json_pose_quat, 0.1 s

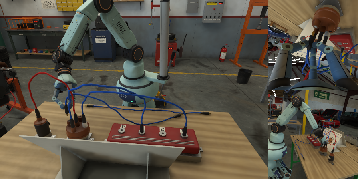R 541 25 179, 47 60 -65, -75 66 6, 6, tips 0 -23 146, 6 1 147, -4 3 147. Base. Camera 900 594 555, -76 -48 -44, -53 85 -1
{"arm": {"position": [0.541, 0.025, 0.179], "rotation": [0.368, -0.364, 0.832, 0.199], "gripper": 0.006, "thumb": [0.000, -0.023, 0.146], "index": [0.006, 0.001, 0.147], "middle": [-0.004, 0.003, 0.147]}, "base": [0.000, 0.000, 0.000]}

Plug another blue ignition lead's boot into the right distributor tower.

{"arm": {"position": [0.546, 0.032, 0.171], "rotation": [0.368, -0.364, 0.832, 0.201], "gripper": 0.015, "thumb": [0.000, -0.009, 0.140], "index": [-0.016, -0.009, 0.132], "middle": [0.016, -0.009, 0.131]}}
